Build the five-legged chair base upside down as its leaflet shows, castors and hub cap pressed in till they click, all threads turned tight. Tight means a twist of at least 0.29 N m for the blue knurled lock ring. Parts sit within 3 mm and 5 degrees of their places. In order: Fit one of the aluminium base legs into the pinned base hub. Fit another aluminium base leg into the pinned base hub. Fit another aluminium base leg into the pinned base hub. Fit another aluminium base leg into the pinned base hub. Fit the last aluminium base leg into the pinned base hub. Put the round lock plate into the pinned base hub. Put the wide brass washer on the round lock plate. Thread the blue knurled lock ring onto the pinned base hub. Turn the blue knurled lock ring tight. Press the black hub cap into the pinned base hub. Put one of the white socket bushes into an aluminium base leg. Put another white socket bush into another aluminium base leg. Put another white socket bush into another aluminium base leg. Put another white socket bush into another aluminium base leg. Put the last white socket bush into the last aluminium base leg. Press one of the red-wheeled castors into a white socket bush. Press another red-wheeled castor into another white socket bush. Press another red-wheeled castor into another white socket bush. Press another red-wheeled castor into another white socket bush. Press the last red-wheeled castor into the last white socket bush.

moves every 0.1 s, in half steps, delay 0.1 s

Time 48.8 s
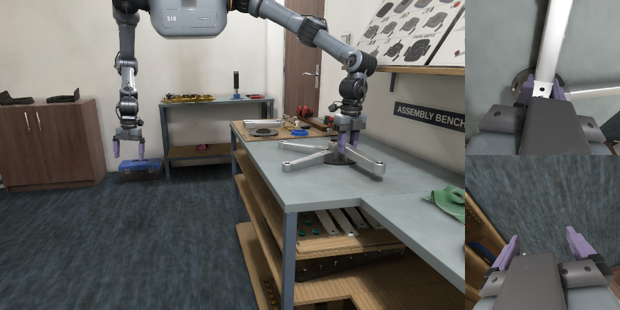C518 R387598551489599495401490507094e371504632 L597582498499600501402500480034e578478559

L502522499
L502528499499500498500
L502528499
L502516499
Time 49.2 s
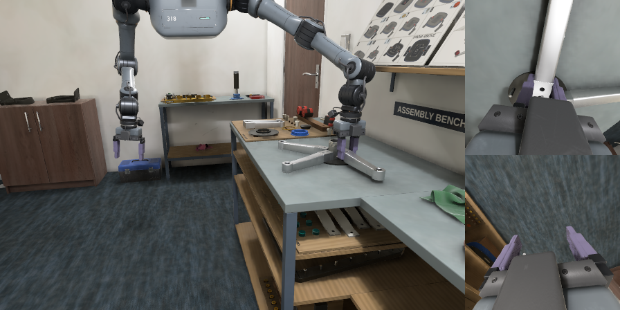C518 R387598551489599495401490507094e371504632 L597587498500600501402500480034e574481556

hold
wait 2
L500500500500500500511
hold
hold
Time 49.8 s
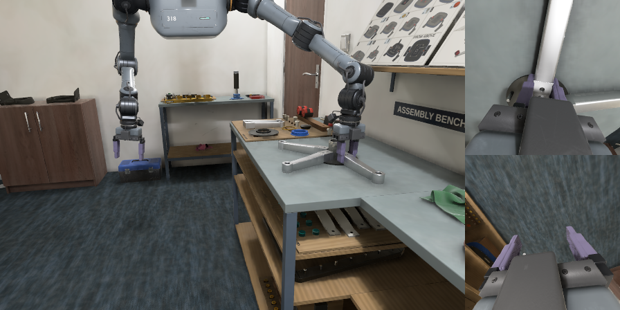C518 R387598551489599495401490507094e371504632 L597590498500600500402500480034e572481555

hold
hold
hold
L500496500
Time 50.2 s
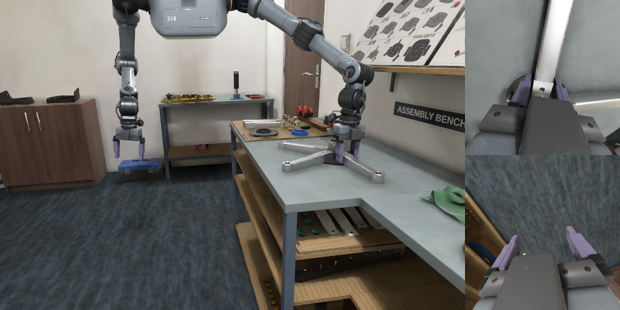C518 R387598551489599495401490507094e371504632 L597590498500600500402500480045e572481555

L502476499501500494500
L504450500502500489500
L506434501502500485500
L505430504502506485500e540466526
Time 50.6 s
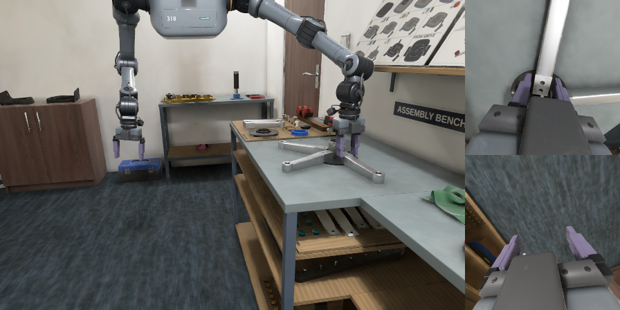C518 R387598551489599495401490507094e371504632 L598582497506600501402506480045e577479559

L501430513505528490500
L497434525508554495500
L494452542511576498500
L486474556514592500500
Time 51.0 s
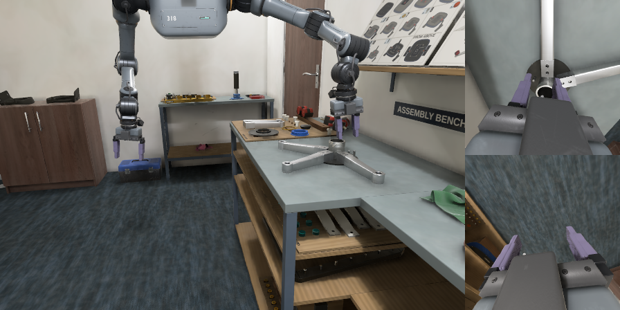C518 R387598551489599495401490507094e371504632 L598567502514599502401514510045e586471566

L466494574515596502500
L449504587515596502500
L439508598515598502500
L433510600515598502500
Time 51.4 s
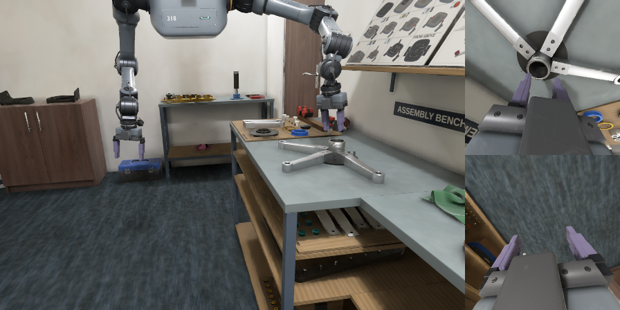C518 R387598551489599495401490507094e371504632 L589566519515599503435508575045e594466579

L431512601515598502500
L431512601517596501500
L432510602517596501500
L434510601517598501500
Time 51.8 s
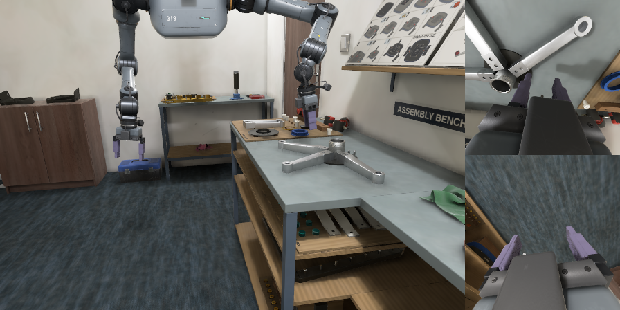C518 R387598551489599495401490507094e371504632 L574568542517599503504496600045e598461590

L434510601517598501500
L431512601517598501500
L433512600520596502500
L434510601520596502500e497512507
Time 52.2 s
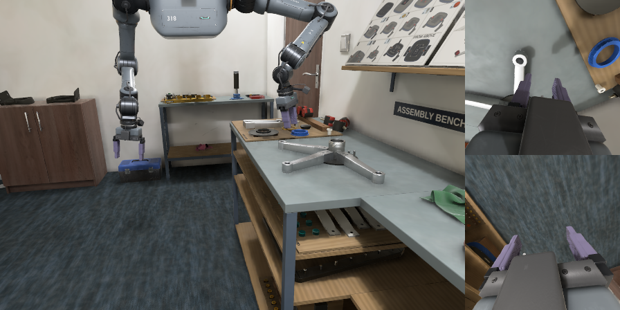C518 R387598551489599495401490507094e371504632 L559570565519598503572484568045e599460597

L434510601520598502500
L434510601520598502500
L434510606519596500500
L436506605521592499500
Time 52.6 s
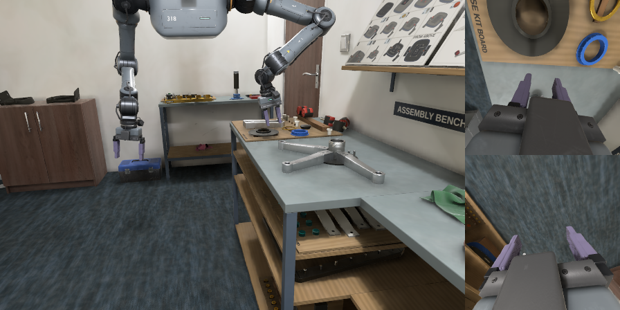C518 R387598551489599495401490507094e371504632 L544573587520598503598480498045e597465598

L446502594518576498500
L455502578515560498500e486530471
L463500576515554498500e475542445
L461498588517560496500
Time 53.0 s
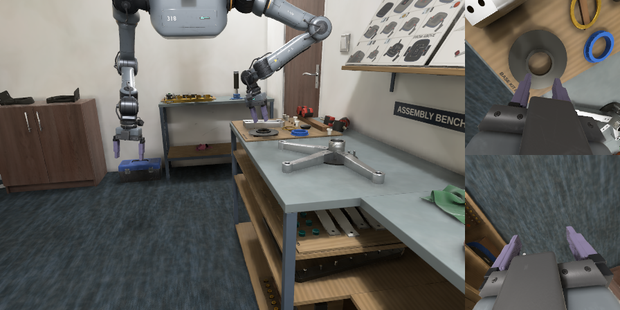C518 R387598551489599495401490507094e371504632 L532573607524597504581482445045e594473597

L455494609519568493500
L454490622522566491500
L459488626522558491500
L465486617521550489500
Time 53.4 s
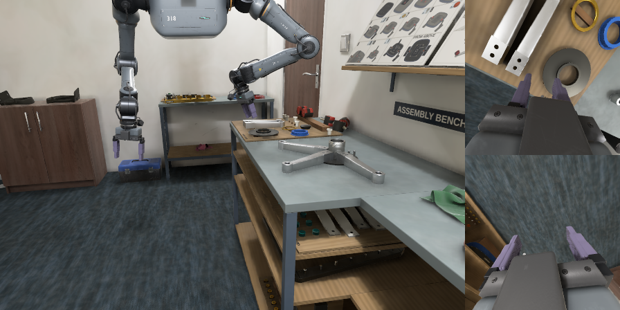C518 R387598551489599495401490507094e371504632 L522572631532595505544490411045e584490596

L468484606519544488500e446552565
L478484588514532489500
L486488561509520492500
L493494530505510497500
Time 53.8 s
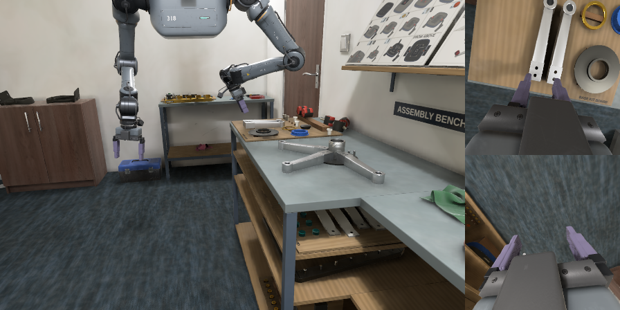C518 R387598551489599495401490507094e371504632 L516568653541591505515499401045e572501609

L498498508
hold
hold
L510522501500498500496
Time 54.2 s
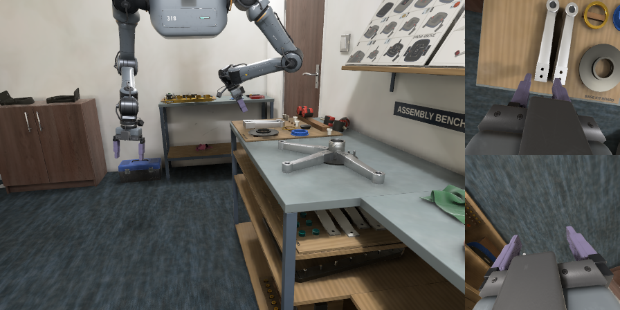C518 R387598551489599495401490507094e371504632 L516568655542591506512500401045e570503612

L520546502499498498495
L524552501
L524550504
L523546502
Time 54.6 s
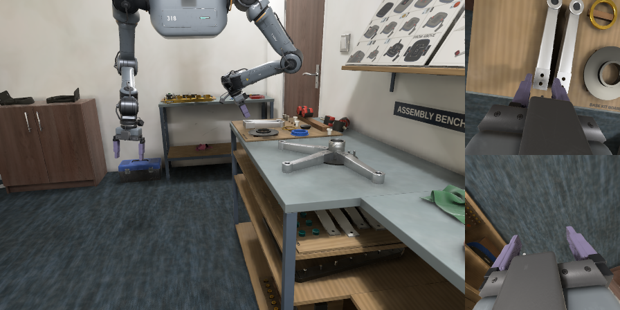C518 R387598551489599495401490507094e371504632 L520577656542590505513500401040e569504609

L520542502
L515532502
L510522501
L504512502
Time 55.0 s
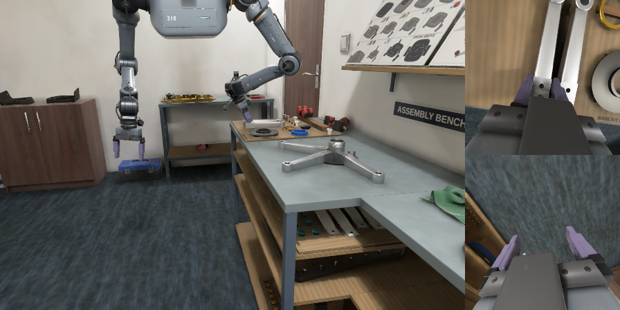C518 R387598551489599495401490507094e371504632 L524585656542590505513500401040e566506604

L502504499
hold
L502500499500500500460
hold
L500500500
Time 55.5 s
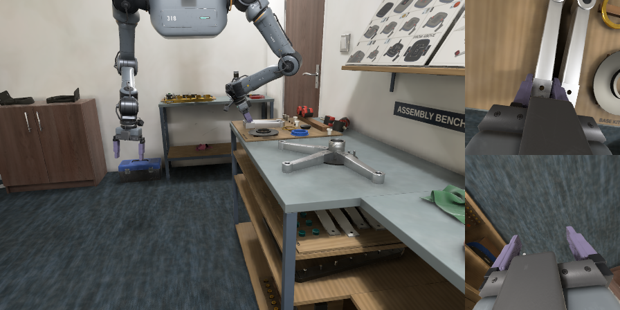C518 R387598551489599495401490507094e371504632 L524586656542591505513500401040e566507603

hold
hold
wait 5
L498500504
hold
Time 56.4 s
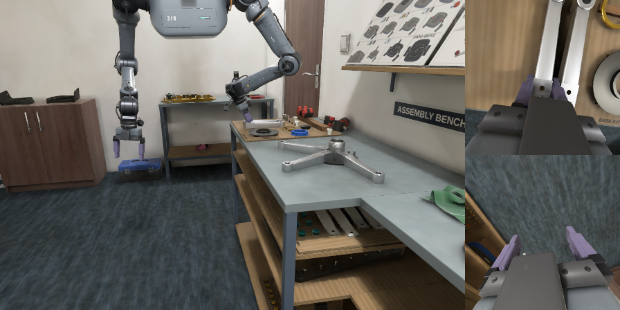C518 R387598551489599495401490507094e371504632 L524586656542591505513499401037e566507603

hold
hold
hold
L503476498
L503450498
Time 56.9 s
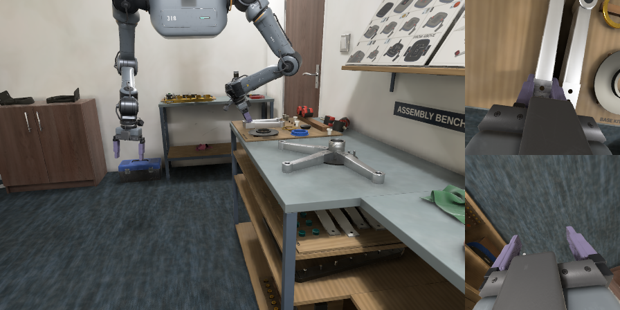C518 R387598551489599495401490507094e371504632 L524586657542591506513500401034e566507603

L507432493500498500500
L515428479500494500500
L536450441498486501500e563442476
L557478407497478502500
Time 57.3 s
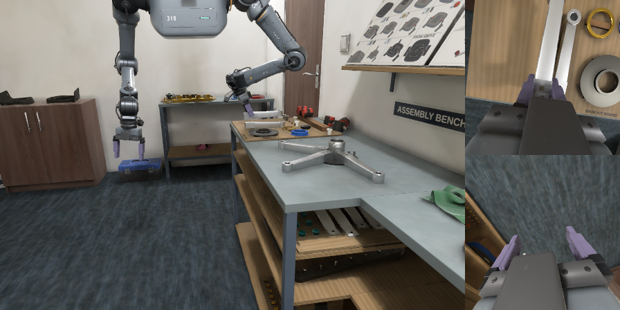C518 R387598551489599495401490507094e371504632 L525573654541591507515500401034e574500605

L566494392495476503500
L567496393497476502500
L567498396499476503500
L567498396499476503500
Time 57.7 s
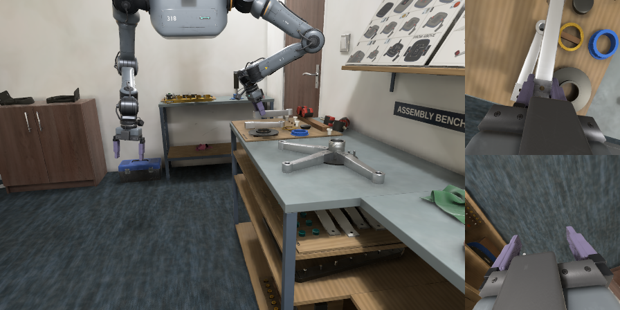C518 R387598551489599495401490507094e371504632 L539570632536593511533498406034e590480596

L567496393498476501500
L571496396497476499500
L571498396499476498500
L569496397500478500500
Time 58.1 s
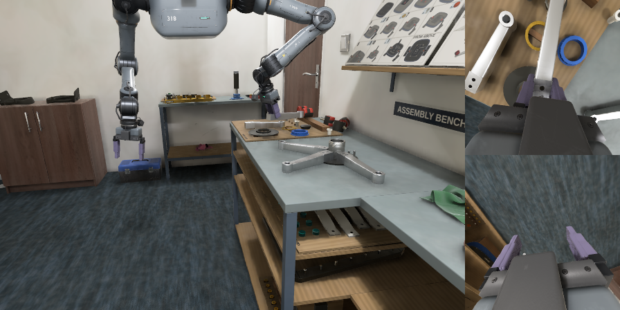C518 R387598551489599495401490507094e371504632 L553569608531594516551498414034e598462599

L567496393500478500500
L566498392500476500500
L564496393500476500500
L564496393502478499500
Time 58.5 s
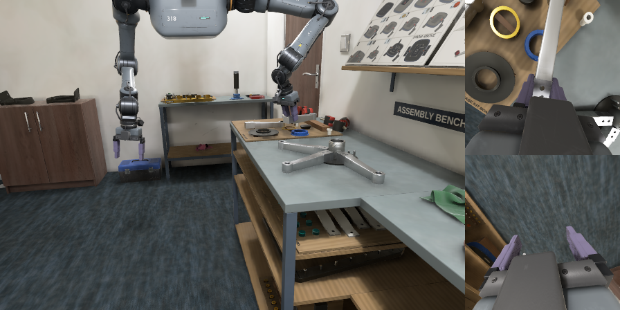C518 R387598551489599495401490507094e371504632 L569569584526594522566499425034e600455597

L564496393502476499500
L566496392502476499500
L567496393501478497500
L566496394501476497500
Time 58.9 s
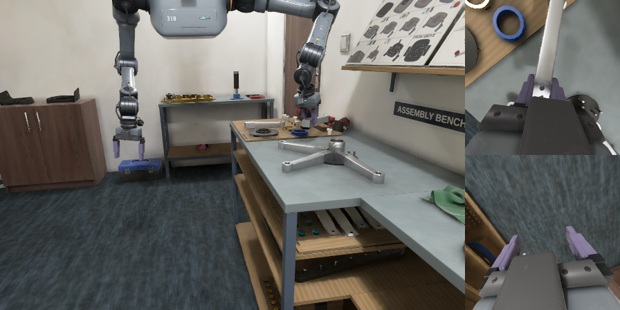C518 R387598551489599495401490507094e371504632 L583568561521594527579500438034e599457589

L562496396502476499500e477512427
L558496404503478498500e471500414
L547494425502484496500e472494423
L533494448501490497500e478498447
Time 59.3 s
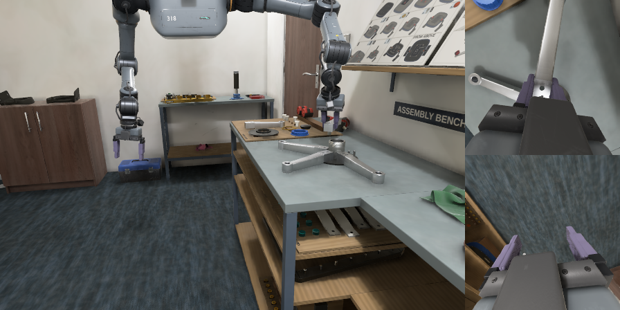C518 R387598551489599495401490507094e371504632 L597568538516593532589501454034e594459573

L518498477
hold
hold
L500498500502498499500
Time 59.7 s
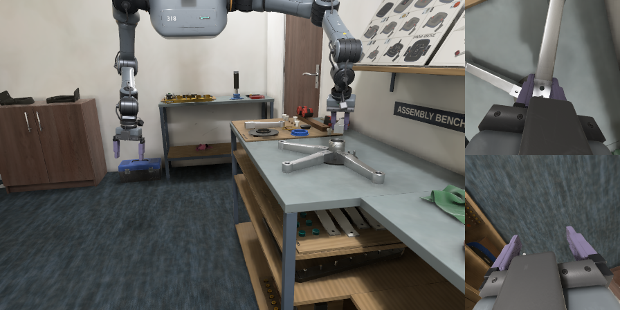C518 R387598551489599495401490507094e371504632 L602567531515593532591500458034e591459566

L500498500
hold
hold
hold
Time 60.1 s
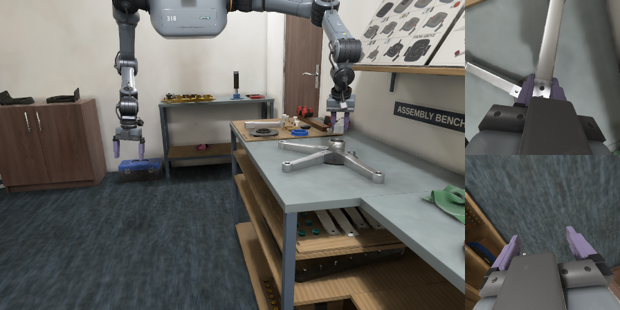C518 R387598551489599495401490507094e371504632 L601567531515593533591500459034e591459566

L502498499
L504498500503500501500
hold
L502498499
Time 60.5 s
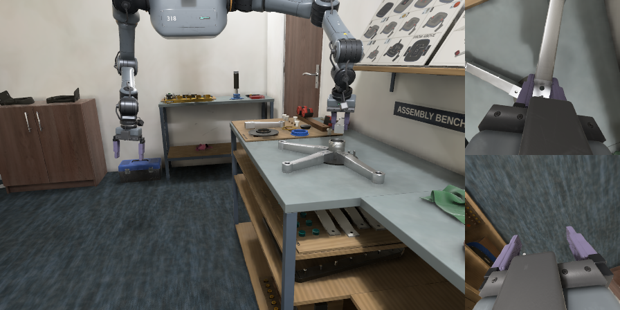C518 R387598551489599495401490507094e371504632 L602567531515593533591501459034e591459566

hold
hold
L498522501
L497546499500498500500
L496554500
